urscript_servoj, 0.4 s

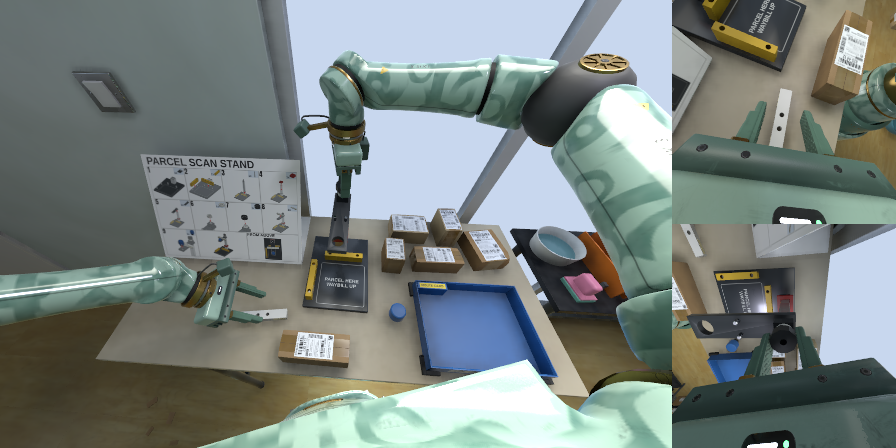R joints 105 24 -100 83 -112 102 -58, 526 -115 253, -1 0 -100, 99 -10 -1, 32. L joints 87 51 -121 112 118 -32 127, 362 125 67, -8 -64 -77, -99 13 0, 49. Torso joints 360. Base. Head -12 49. Camera 134 -15 593, 64 -13 -76, -20 -98 0
servoj([1.8389, 0.4249, -1.7496, 1.4564, -1.9571, 1.7861, -1.0128]) # right
rq_move(180) # right
servoj([1.5105, 0.8925, -2.1087, 1.9479, 2.0547, -0.5601, 2.2097]) # left
rq_move(142) # left
set_torso([0.360])
set_base([0.000, 0.000, 0.0000])
set_head([-0.2033, 0.8637])

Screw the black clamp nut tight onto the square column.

servoj([1.7895, 0.4286, -1.6767, 1.4578, -2.0416, 1.8541, -0.1360]) # right
rq_move(255) # right
servoj([1.5102, 0.8915, -2.1089, 1.9474, 2.0541, -0.5595, 2.2102]) # left
set_base([0.000, 0.000, 0.0003])
